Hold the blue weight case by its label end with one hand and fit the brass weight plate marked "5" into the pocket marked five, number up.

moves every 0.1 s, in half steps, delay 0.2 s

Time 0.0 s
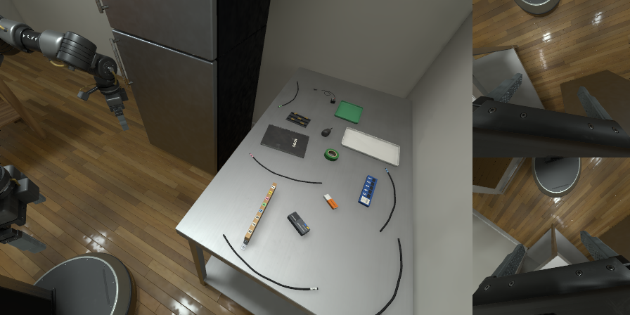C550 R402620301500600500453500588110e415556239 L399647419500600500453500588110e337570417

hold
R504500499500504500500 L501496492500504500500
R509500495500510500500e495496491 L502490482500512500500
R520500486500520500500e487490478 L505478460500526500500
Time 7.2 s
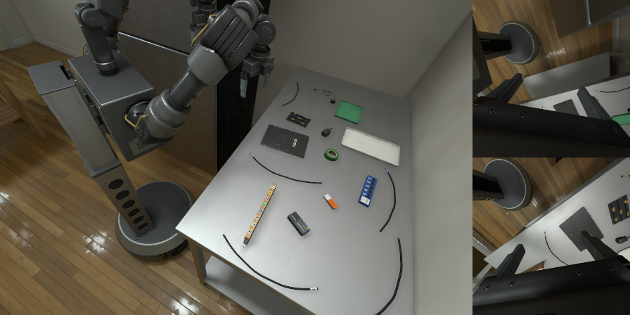C550 R532620432500600500581500558110e501552376 L487605493500600500590500543110e417546495

B545495423
B544496427
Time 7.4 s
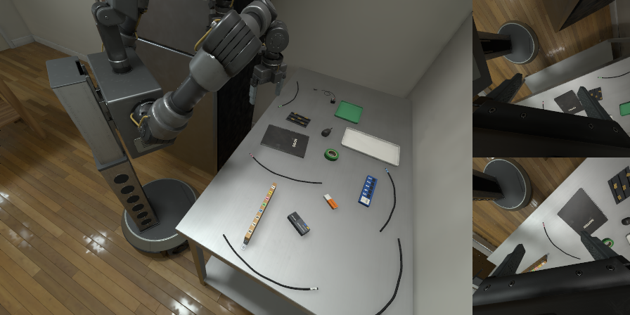C550 R538620423500600500586500550110e502552372 L499605488500600500594500534110e425546497

B541496431
R498498502 B540496433
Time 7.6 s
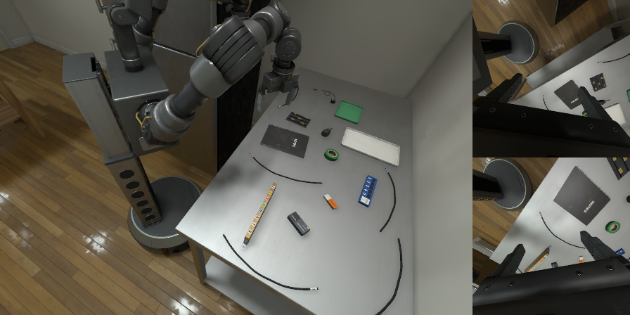C550 R546620407500600500593500537110e502552361 L517605477500600500598500520110e449546497

B537496438
B534497443
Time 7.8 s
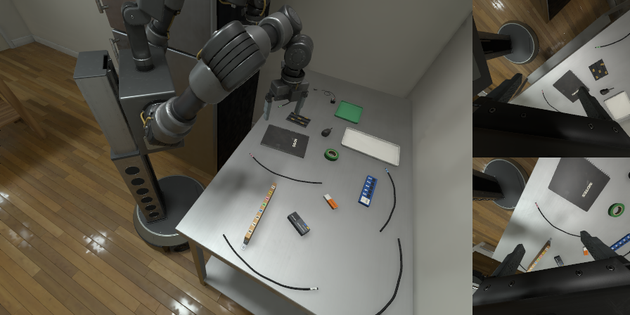C550 R550620396500600500596500527110e502552354 L529605468500600500600500509110e464546495

B531497449
L496498501 B528497455
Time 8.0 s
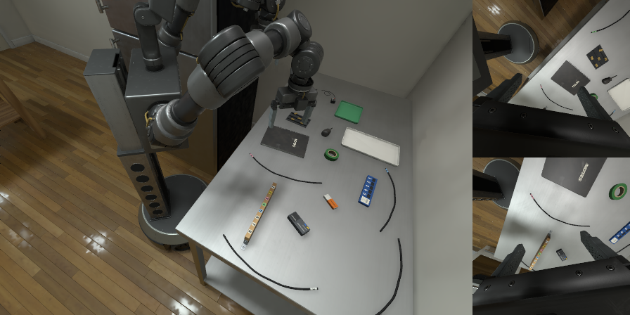C550 R552620388500600500598500520110e501552351 L536605461500600500600500502110e470546494

R498498502 B524498461
B520498469
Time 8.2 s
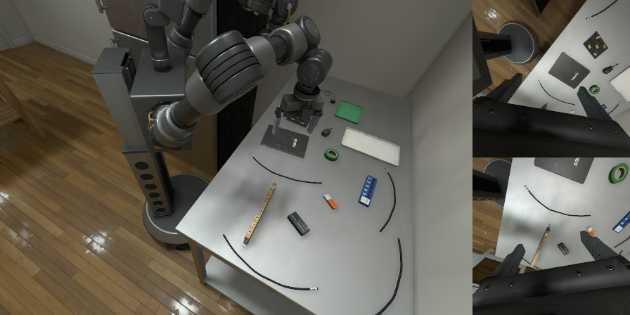C550 R554620376500600500600500510110e499552343 L545605451500600500600500492110e486546489

B516498474
R498498504 B513498480
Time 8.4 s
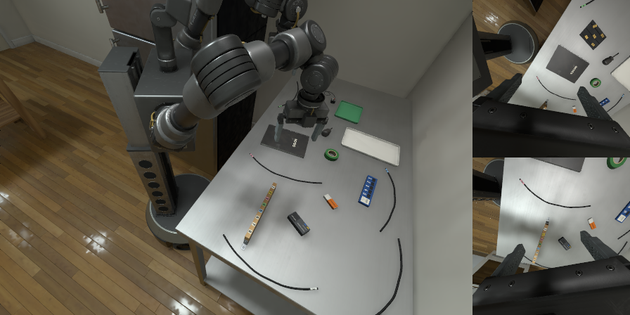C550 R555620371500600500600500506110e499552342 L549605446500600500599500488110e490545487

L498498502 B509499487
L500500504 B504499493
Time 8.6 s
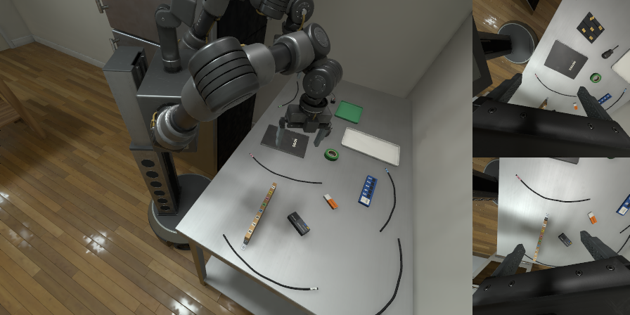C550 R556620366500600500600500501110e498552338 L553605441500600500599500483110e497545484

hold
R498498504
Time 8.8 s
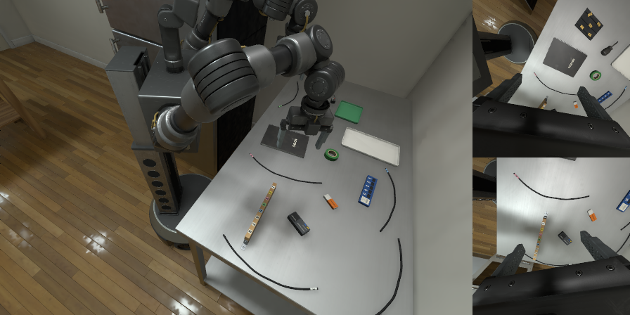C550 R556620365500600500600500500110e498552338 L555605440500600500598500482110e499545484

hold
hold
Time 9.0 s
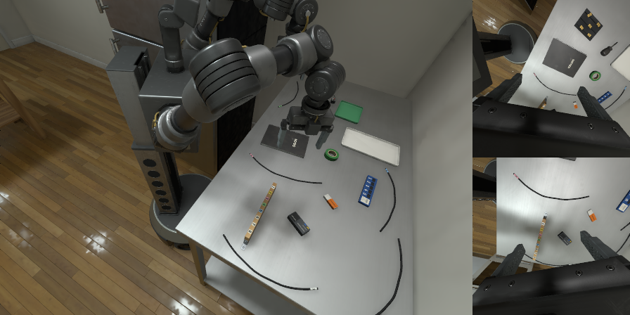C550 R556620365500600500600500500110e498552338 L554605441500600500598500483110e499545484

hold
hold
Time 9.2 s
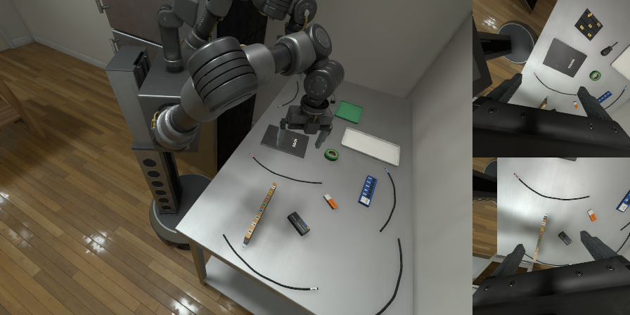C550 R556620365500600499600500500110e498552338 L554605441500600500598500482110e499545484

hold
hold
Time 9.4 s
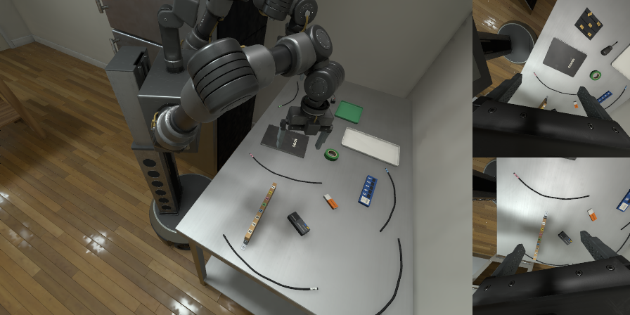C550 R556620365500600500600500500110e498552338 L554605440500600500598500482110e499545484

R510506499502502498460 B500500500
R527514495506506497460
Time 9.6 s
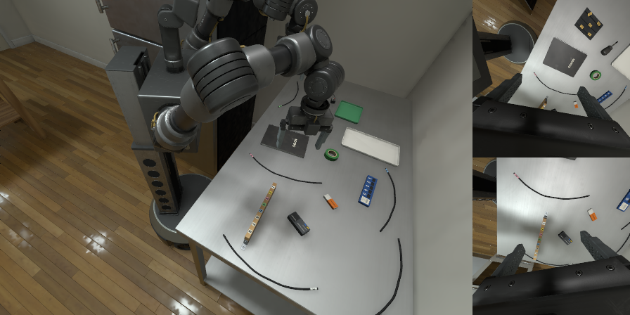C550 R556620365500600500600500500110e498552338 L554605440500600500598500482110e499545484

R552526490511512491460
R572536487518516488460
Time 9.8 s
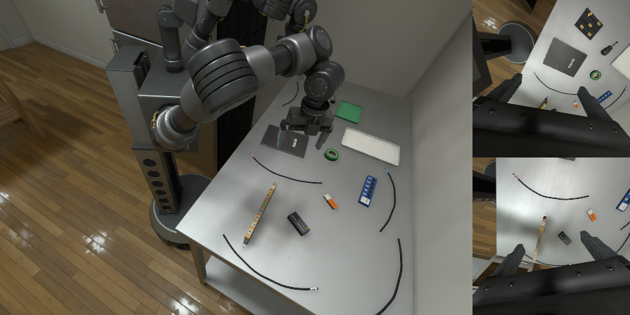C550 R558621365501600501600499498105e499553337 L554605440500600500598500482110e499545484

R593548483522520487500
R607556481526522485500
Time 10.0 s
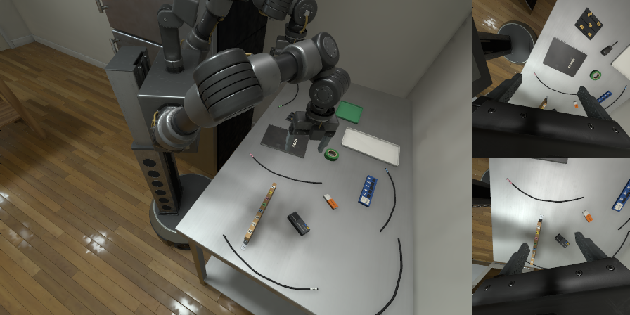C550 R562624364504600505600496494083e501555335 L554605440500600500598500482110e499545484

R615558480530524486500
R617558480530524484500e553586460
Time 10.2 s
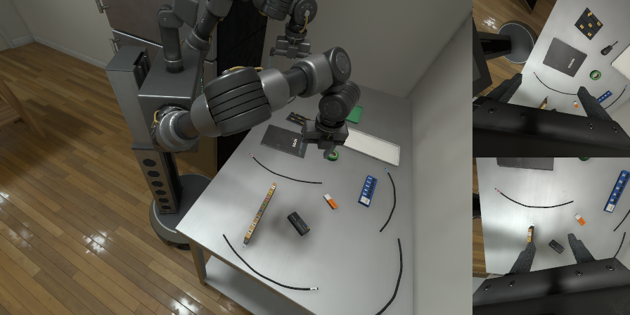C550 R572629362508599512599493487065e505560332 L554605440500600500598500482110e499545484

R617558480532526486500e557596465
R615556480532524486500e556594475
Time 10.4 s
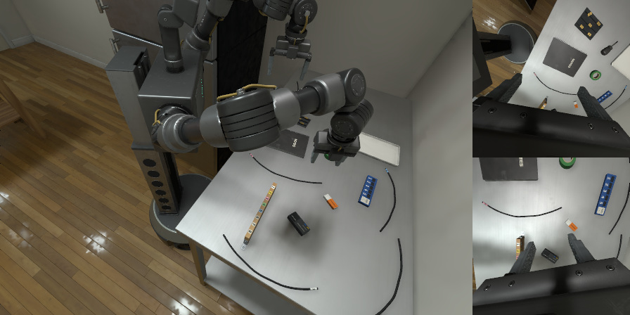C550 R586636360516596524597490476065e513571327 L554605440500600500598500482110e499545484

R616556478534524488500
R616556478534524488500
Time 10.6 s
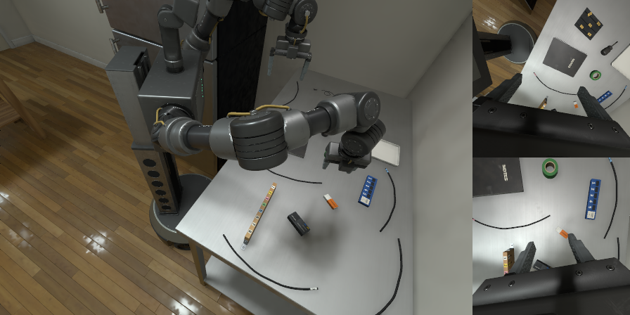C550 R595640359520593530594489469065e516576325 L554605440500600500598500482110e499546484

R615556480533522490500
R615556480533522490500
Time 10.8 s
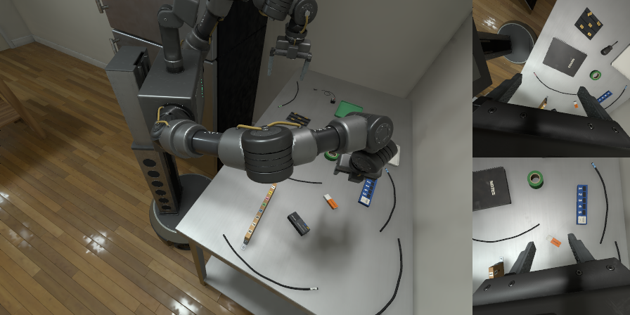C550 R609647356527587541591491458065e524588325 L554605440500600500598500482110e499545484

R609556483531520492500
R596560486529518493500
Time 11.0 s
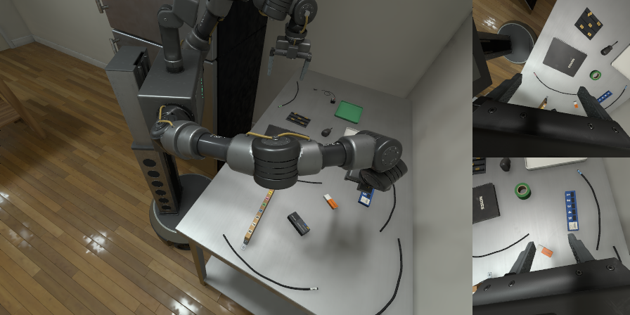C550 R620653354533581548587494451065e531596328 L554605440500600500598500482110e499545484

R575566493523512495500
R554570501515508496500
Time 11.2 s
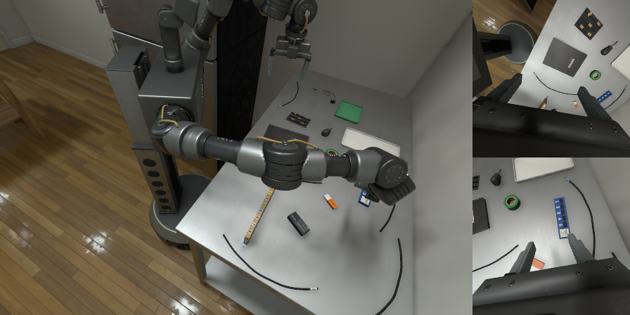C550 R630658352537576554584498445065e538606335 L554605440500600500598500482110e499545484

R534566506509504495500
R519558510
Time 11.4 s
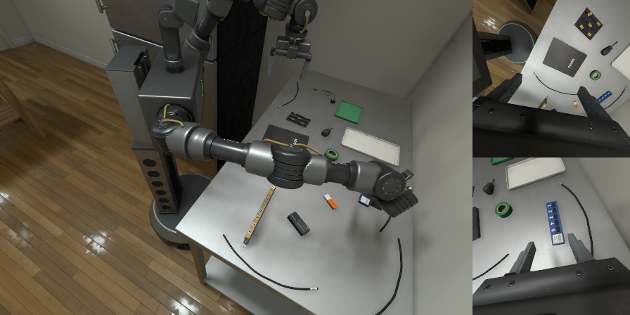C550 R634664352539573557583500444065e541610338 L554605440500600500598500482110e499545484

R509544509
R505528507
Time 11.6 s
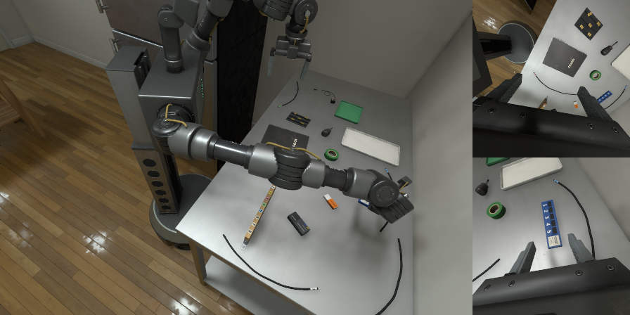C550 R637670353540571558582500443065e544618342 L554605440500600500598500482110e499545484

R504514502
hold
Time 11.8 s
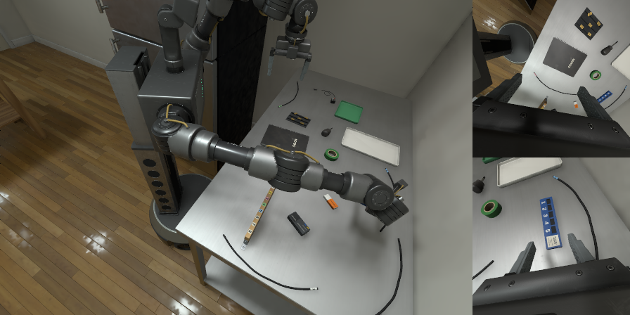C550 R638675354541571558582500443065e544623343 L554605440500600500598500482110e499545484

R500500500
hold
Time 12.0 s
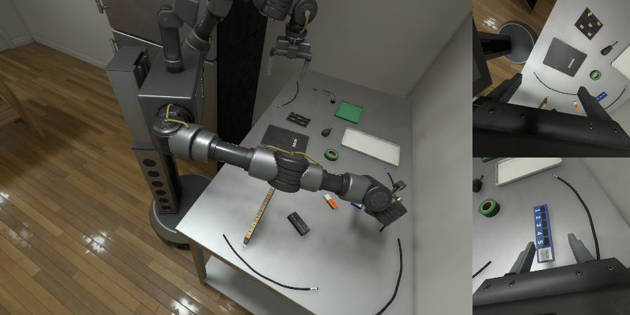C550 R638676354541571558582500443065e544624344 L554605440500600500598500482110e499545484

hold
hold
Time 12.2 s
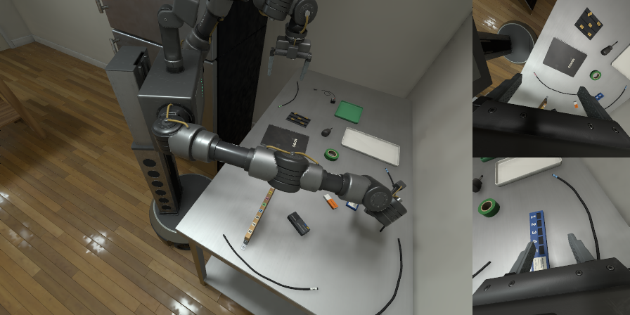C550 R638676354541570558582500443065e544624344 L554605440500600500598500482110e499545484

R494502499500502500485
R486506496
R471510492
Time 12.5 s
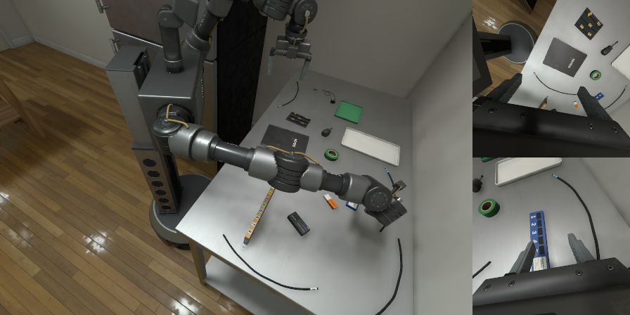C550 R638676354541570558582500442065e544623343 L554605440500600500598500482110e499545484

R459514491500502502500
R453516490
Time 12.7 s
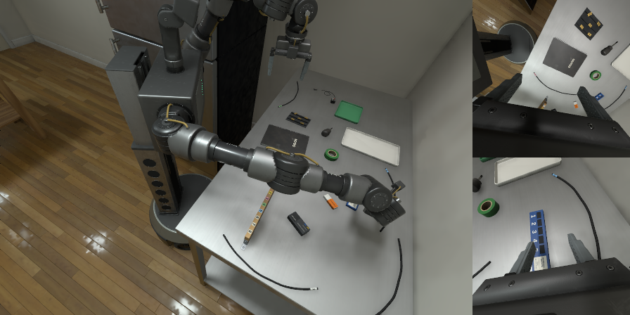C550 R637676353542570558581500442051e542621337 L554605440500600500598500482110e499545484

R453516490500502500500
R459518493500502500500
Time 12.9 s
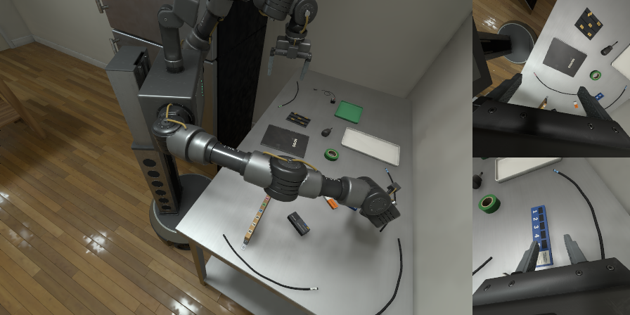C550 R632678352542571557581500441050e537620329 L554605440500600500598500482110e499545484

R470518496500502500500
R484520500
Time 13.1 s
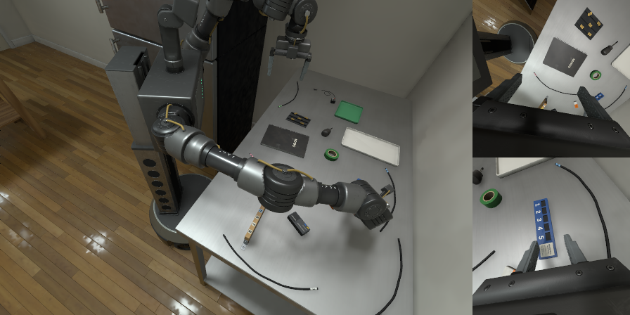C550 R629679351542571557580500441050e535621325 L554605440500600500598500482110e499545484

R494520501
R500516502
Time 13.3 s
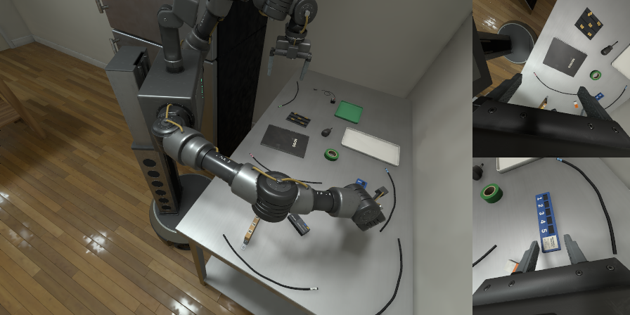C550 R625682351543571556580500440050e530622320 L554605440500600500598500482110e499545484

R502510502
hold
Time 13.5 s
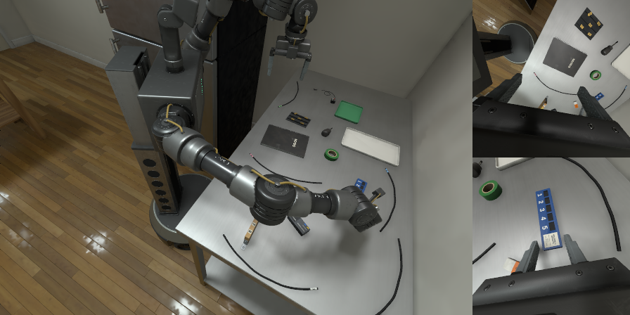C550 R625684351543571556580500440050e530623320 L554605440500600500598500482110e499545484

hold
R498500500500500500460
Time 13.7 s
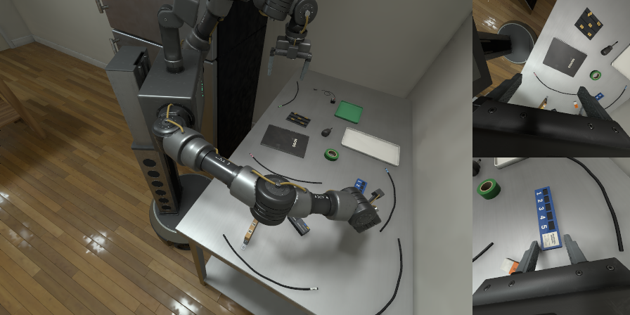C550 R625684351543571556580500440050e531623320 L554605440500600500598500482110e499545484

R500500500500500500460
R500500500500500500460
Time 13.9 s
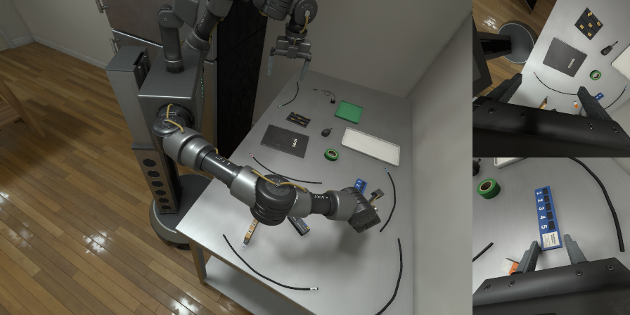C550 R625684351543571556580500440050e531623320 L554605440500600500598500482110e499545484

R500500502500500500460
R500500500500500500490
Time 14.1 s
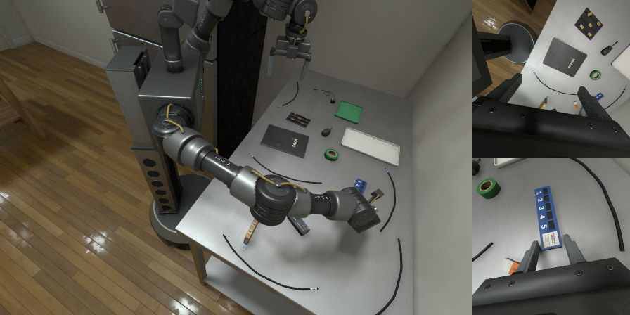C550 R625685351543571557580500440040e531623320 L554605440500600500598500482110e499545484

R500500500500500500490
R500500500500500500490
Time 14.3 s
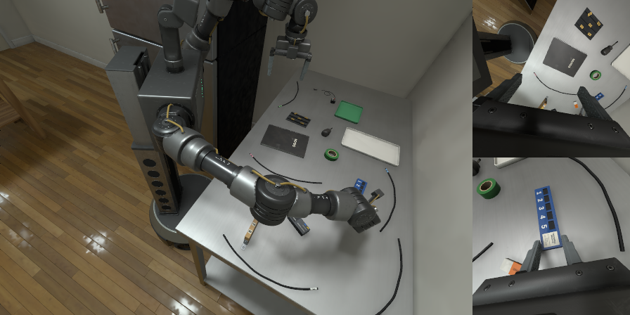C550 R625685351543571557580500440040e531624320 L554605440500600500598500482110e499545484

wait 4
R500494500
R500486502 L500500502500502500460
R498468502 L505506505500506500460
R495452505 L513514512500516500460
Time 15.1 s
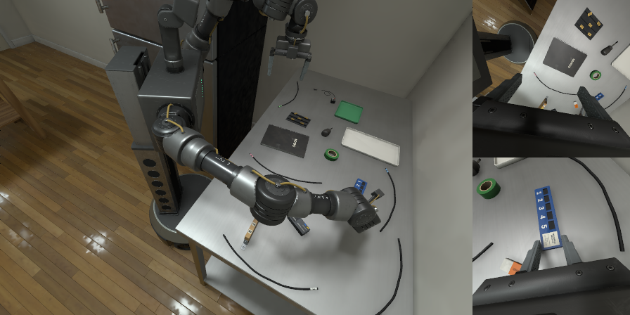C550 R625684351543571556580500440040e531623320 L554605440500600500598500482110e499545484

R488448519500502500500 L528528522500530500463
R478456536 L541542531500544500500
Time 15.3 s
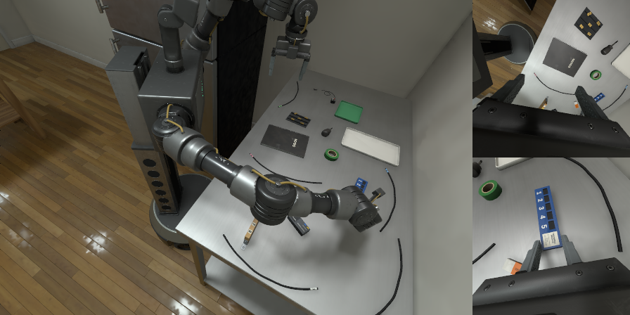C550 R625682351542571556580500440040e530622320 L555605440500600500598500480093e499545484

R463474556500504500500 L553556541500558500500
R451488571500504500500 L561562546500566500500
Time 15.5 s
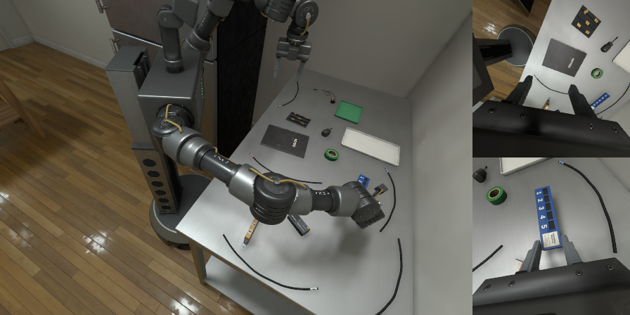C550 R624677352543571556580500439040e529619318 L557608442500600500596500472064e501546486

R442496582502506500500 L566568550500572500500e553528529
R441496584502506500500 L566568550498574498500e561536528
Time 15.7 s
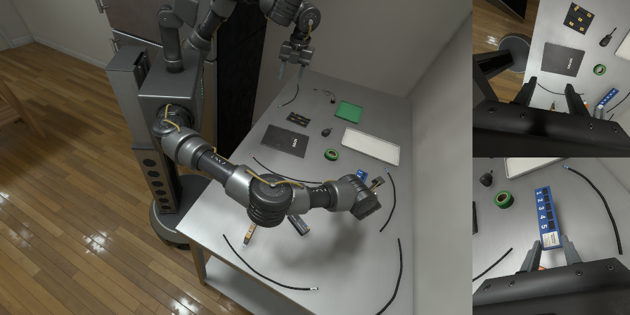C550 R620674359544571555578500438040e524618313 L563615447500600500586500449056e507548489

R441498584502506500500 L568570551498574498500e563542528
R441500585500504500500 L568570551500576498500e560544521
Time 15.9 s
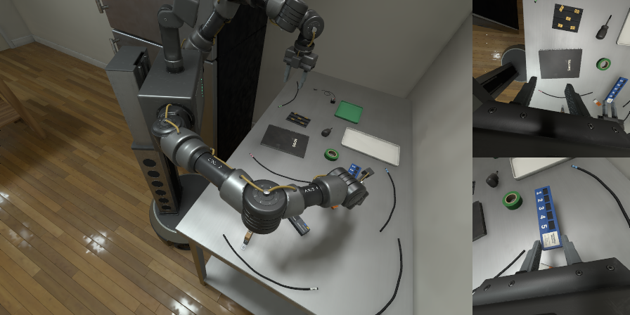C550 R615673365545571554577500437040e523619311 L568620451499600500575501434056e509550491

R441500585500504500500 L568568551500574500500e558548517
R441500585500506500500 L568568551500574500500e558552517
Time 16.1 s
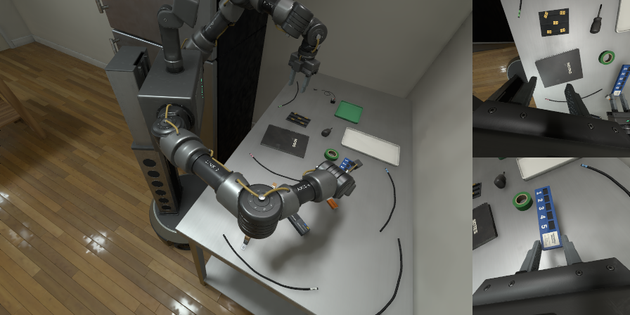C550 R608673376546571553575500434040e520620309 L577628457500600500550500413056e519556495

R441500585502506500500 L568570551500576498500e557556515
R441500584502506500500 L566570550500576498500e553560513
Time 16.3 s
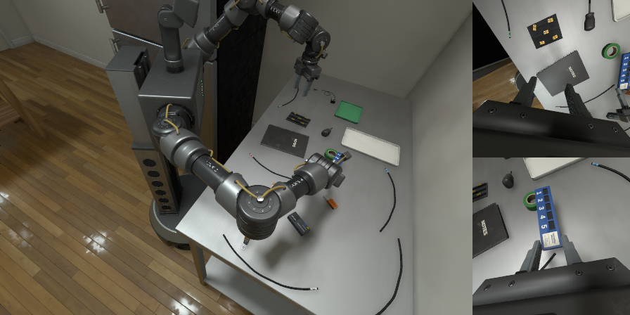C550 R603673382547571552575500433040e520619309 L582633461500600500533500405056e522559495

R441500584500506500500 L566570552500574498500e551564508
R441498584500506500500 L566568550500574498500e550568506
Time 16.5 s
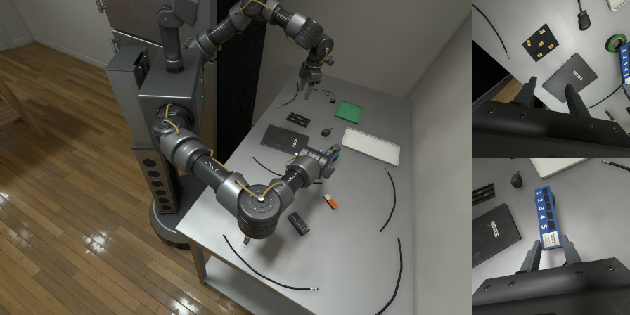C550 R598673390548571551573500432040e521619310 L589640466500600500507500400056e527564497

R441498585500504500500 L563568546500568498500e546568502
R441500585500504500500 L555572541500562500500e545574497
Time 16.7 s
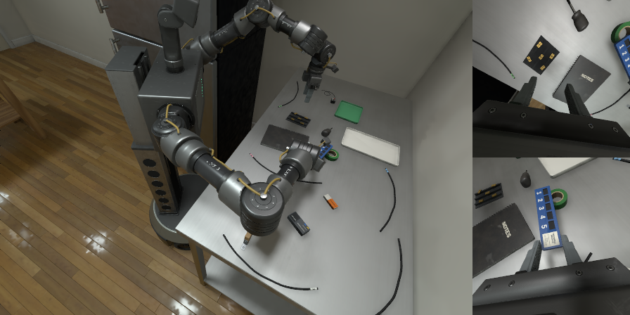C550 R592673398550571550571500430040e523619312 L595648471500600500482500402056e533571498

R441500585500504500500 L543574531500548500500e538570503
R441500584500506500500 L530572522500534498500e532562506
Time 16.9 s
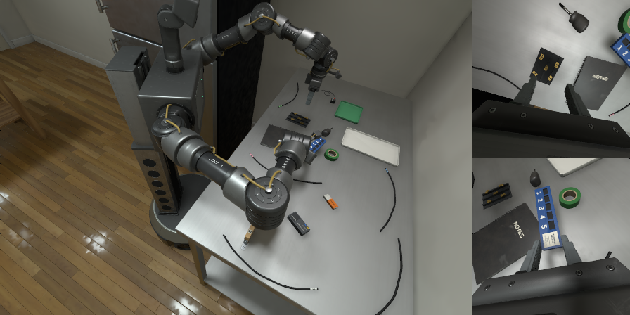C550 R586673407551571549570500428040e526618315 L602654476500600500459500409056e537578498

R444500580500506500500 L517564512500518498500e525554511
R449498572500506500500 L505554505e519544510
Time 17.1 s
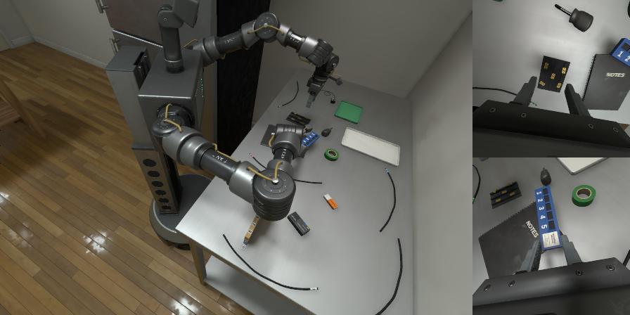C550 R579673417552571548568500427040e534615325 L607664480499600500441499419056e543588498

R461498556 L500540500e513530508
R473498537 L498526500e507518505
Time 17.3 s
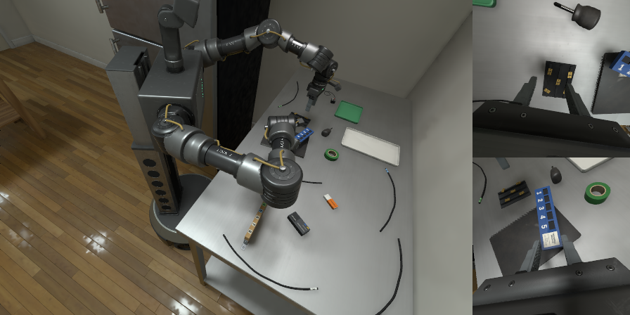C550 R573673425553571547567500425040e538612333 L608670481500600500437500423056e545593499

R486500516 L500512498e504510502
L500504498
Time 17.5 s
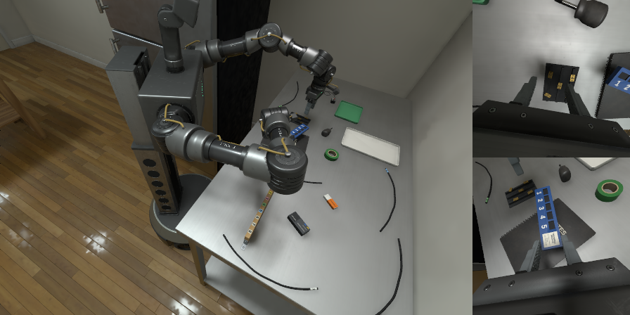C550 R570673430553571546566500425040e541610338 L608674481500600500437500423056e546595500

R500500500500502500500
hold
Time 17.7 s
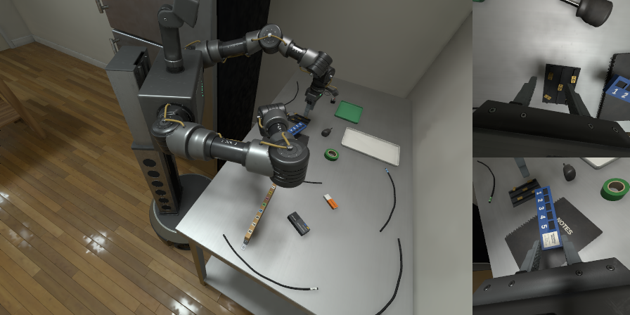C550 R568673431553571546566500425040e541610339 L608675481500600500437500423056e546595500

hold
hold
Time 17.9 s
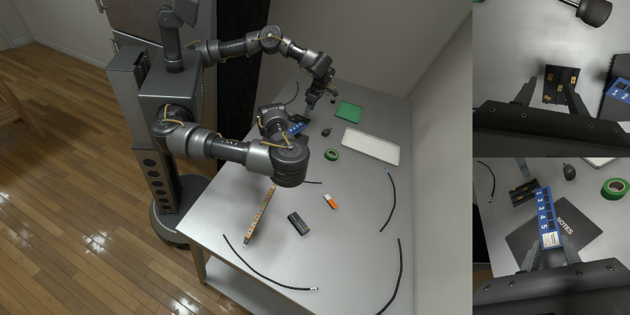C550 R568673431553571546565500424040e541609340 L608675481500600500437500423056e546595500

L500504500500500500460
L500508500
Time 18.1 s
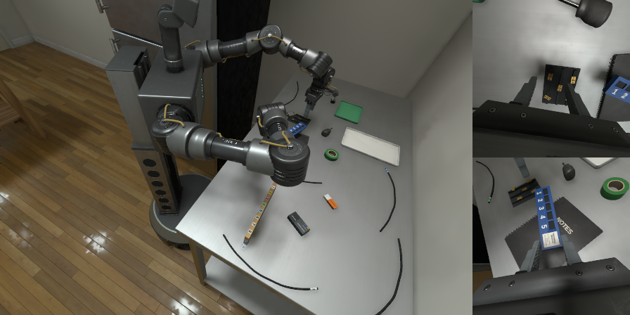C550 R568673431554571546565500424040e541609340 L608675481500600500437500423056e546595500

L500518502e506518503
L500526504e509526505
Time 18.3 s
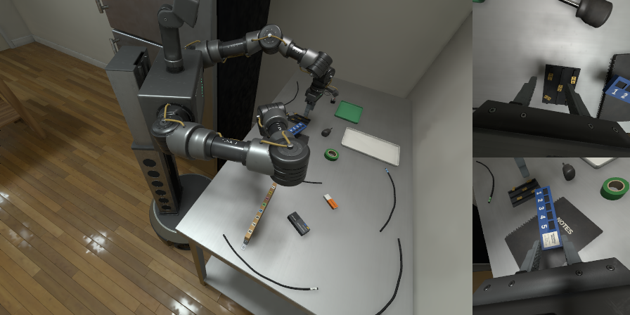C550 R568673431554571546565500424040e541609340 L608675481500600500437500423056e546596500

L501530504
L502526502
